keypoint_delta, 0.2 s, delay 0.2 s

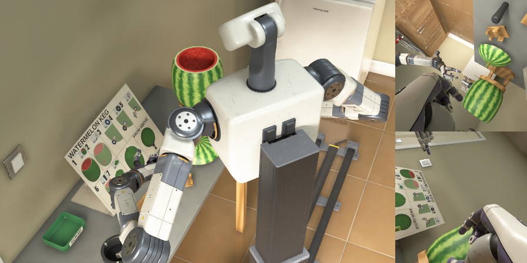R 99 1409 1538, -86 36 37, -50 -76 -43, 26, tips 15 18 124, 15 75 126, 7 43 74, -10 40 66, -21 39 59. L -228 1320 1224, -12 0 99, -88 -47 -10, 32, tips 15 -14 124, 15 -79 125, 6 -44 74, -10 -41 65, -22 -39 60. Base. Camera 1593, -3 70 71, 100 5 0

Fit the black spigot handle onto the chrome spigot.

R421472433556579452529580481t500500500i500500500m500500500r500500500l500500500 L500500500496498500504502501t500500500i500500500m500500500r500500499l500500500 B500500500
